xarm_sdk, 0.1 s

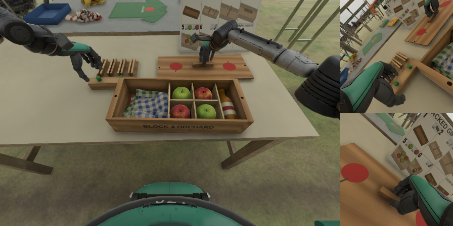R 720 -169 37, 1 0 -100, 100 7 1, 11, tips 16 33 124, 21 59 125, 3 59 125, -12 59 121, -28 55 109. L 532 288 129, 0 0 -100, -95 31 0, 56, tips 15 -11 124, 21 -82 125, 4 -82 125, -13 -83 122, -28 -85 109. Base. Head 0 49. Camera 135 0 451, 55 0 -83, 0 -100 0
right.set_servo_cartesian([719.9, -169.0, 36.5, 179.7, 0.0, 93.8])
right.set_gripper_position(99)
right.move_thumb(15.7, 32.5, 123.9)
right.move_index(21.3, 58.6, 125.4)
right.move_middle(3.4, 58.8, 124.7)
right.move_ring(-12.5, 58.6, 121.3)
right.move_little(-28.0, 55.3, 109.3)
left.set_servo_cartesian([531.6, 287.9, 129.2, 179.8, -0.1, -107.8])
left.set_gripper_position(496)
left.move_thumb(14.6, -11.3, 124.4)
left.move_index(21.3, -82.3, 125.1)
left.move_middle(4.3, -82.3, 125.3)
left.move_ring(-12.7, -82.8, 122.0)
left.move_little(-27.8, -85.3, 109.1)
base.move(0.0, 0.0, 0.0)
head.move(0.0, 48.6)

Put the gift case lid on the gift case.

right.set_servo_cartesian([720.2, -168.9, 38.6, 179.7, 0.0, 93.7])
right.set_gripper_position(0)
right.move_thumb(22.7, 81.3, 93.9)
right.move_index(18.8, 28.5, 109.4)
right.move_middle(4.3, 44.1, 117.6)
right.move_ring(-11.8, 51.8, 118.5)
right.move_little(-27.9, 55.2, 109.3)
left.set_servo_cartesian([531.5, 287.8, 129.2, 179.8, -0.1, -107.8])
left.set_gripper_position(499)
left.move_thumb(14.7, -11.1, 124.4)
left.move_index(21.3, -81.8, 125.1)
left.move_middle(4.3, -82.5, 125.3)
left.move_ring(-12.6, -82.2, 122.0)
left.move_little(-27.7, -85.3, 109.2)
